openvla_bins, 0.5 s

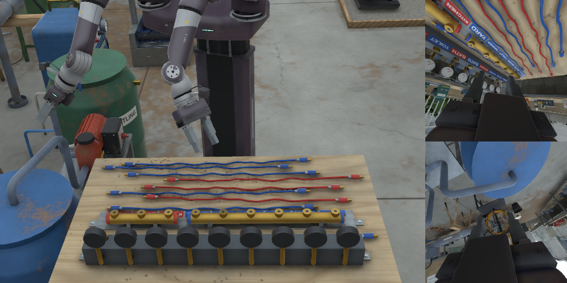R -537 -86 1752, -58 70 41, -16 40 -90, 50. L -20 7 1562, 42 91 3, 78 -38 50, 50. Base. Camera 1084, -5 -82 -57

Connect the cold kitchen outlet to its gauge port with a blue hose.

124 129 126 129 123 127 136 123 131 126 129 134 130 135 128 128 128
